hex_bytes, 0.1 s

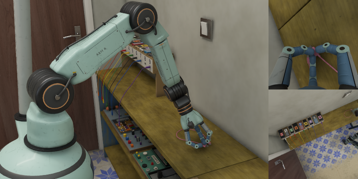R 249 678 1054, 43 85 -31, -68 53 50, 8, tips 0 -6 131, 14 6 132, -14 6 132. Base. Camera 1460, -2 37 93, 100 5 0

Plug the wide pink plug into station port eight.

78F7FD7FE7FF78B743FFF8007EE808800800800800800800800800800
